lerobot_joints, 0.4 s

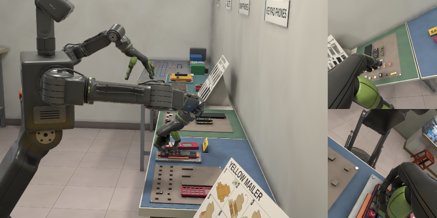R joints 86 13 -105 59 127 -92 -119, 460 -61 909, 0 -1 -100, -95 32 0, 0, tips 17 35 106, 19 56 107, 7 44 65, -10 42 57, -22 41 52. L joints 85 71 -58 120 75 -90 45, 448 306 1144, 0 0 -100, -100 0 0, 96, tips 15 12 123, 21 -106 124, 4 -106 125, -13 -107 122, -28 -104 102. Torso joints 455. Base. Camera -83 -1639 1505, 31 92 -24, 95 -31 3
{"right_j1.pos": 85.6, "right_j2.pos": 12.8, "right_j3.pos": -105.1, "right_j4.pos": 59.3, "right_j5.pos": 127.4, "right_j6.pos": -91.7, "right_j7.pos": -118.9, "right_grip.pos": 0, "right_thumb_x.pos": 17.3, "right_thumb_y.pos": 35.1, "right_thumb_z.pos": 106.0, "right_index_x.pos": 18.7, "right_index_y.pos": 55.7, "right_index_z.pos": 107.3, "right_middle_x.pos": 6.7, "right_middle_y.pos": 44.1, "right_middle_z.pos": 64.5, "right_ring_x.pos": -10.4, "right_ring_y.pos": 41.8, "right_ring_z.pos": 57.1, "right_little_x.pos": -21.7, "right_little_y.pos": 41.4, "right_little_z.pos": 52.2, "left_j1.pos": 85.3, "left_j2.pos": 70.8, "left_j3.pos": -57.6, "left_j4.pos": 119.8, "left_j5.pos": 75.1, "left_j6.pos": -89.8, "left_j7.pos": 45.2, "left_grip.pos": 100, "left_thumb_x.pos": 15.0, "left_thumb_y.pos": 12.0, "left_thumb_z.pos": 123.1, "left_index_x.pos": 21.1, "left_index_y.pos": -105.6, "left_index_z.pos": 124.2, "left_middle_x.pos": 4.0, "left_middle_y.pos": -106.2, "left_middle_z.pos": 125.3, "left_ring_x.pos": -12.6, "left_ring_y.pos": -106.9, "left_ring_z.pos": 121.5, "left_little_x.pos": -28.2, "left_little_y.pos": -104.4, "left_little_z.pos": 102.2, "t1.pos": 455.1, "forward.pos": 0.0, "left.pos": 0.0, "turn_left.pos": 0.0}

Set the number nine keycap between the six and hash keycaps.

{"right_j1.pos": 85.0, "right_j2.pos": 15.0, "right_j3.pos": -104.4, "right_j4.pos": 61.2, "right_j5.pos": 127.9, "right_j6.pos": -88.2, "right_j7.pos": -113.1, "right_grip.pos": 0, "right_thumb_x.pos": 18.3, "right_thumb_y.pos": 38.1, "right_thumb_z.pos": 105.0, "right_index_x.pos": 19.7, "right_index_y.pos": 53.7, "right_index_z.pos": 106.3, "right_middle_x.pos": 6.7, "right_middle_y.pos": 44.4, "right_middle_z.pos": 65.2, "right_ring_x.pos": -10.6, "right_ring_y.pos": 42.1, "right_ring_z.pos": 56.9, "right_little_x.pos": -21.1, "right_little_y.pos": 40.8, "right_little_z.pos": 52.7, "left_j1.pos": 85.3, "left_j2.pos": 70.8, "left_j3.pos": -57.6, "left_j4.pos": 119.8, "left_j5.pos": 75.1, "left_j6.pos": -89.7, "left_j7.pos": 45.2, "left_grip.pos": 100, "left_thumb_x.pos": 15.0, "left_thumb_y.pos": 11.9, "left_thumb_z.pos": 123.1, "left_index_x.pos": 21.1, "left_index_y.pos": -105.6, "left_index_z.pos": 124.2, "left_middle_x.pos": 4.0, "left_middle_y.pos": -106.2, "left_middle_z.pos": 125.3, "left_ring_x.pos": -12.6, "left_ring_y.pos": -106.9, "left_ring_z.pos": 121.5, "left_little_x.pos": -28.2, "left_little_y.pos": -104.3, "left_little_z.pos": 102.2, "t1.pos": 455.1, "forward.pos": -0.1, "left.pos": 0.0, "turn_left.pos": 0.0}
